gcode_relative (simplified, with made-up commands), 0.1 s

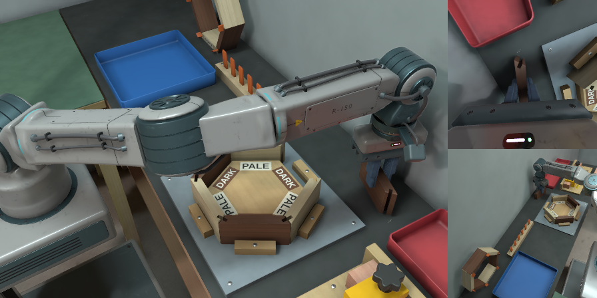R 617 -379 38, -1 0 -100, -93 36 0, 17. Camera 117 -742 654, 34 65 -68, 86 -51 -7

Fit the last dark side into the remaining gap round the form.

G91 G1 X0.0 Y-0.2 Z15.7 A0.0 B0.0 C0.0 S0.0
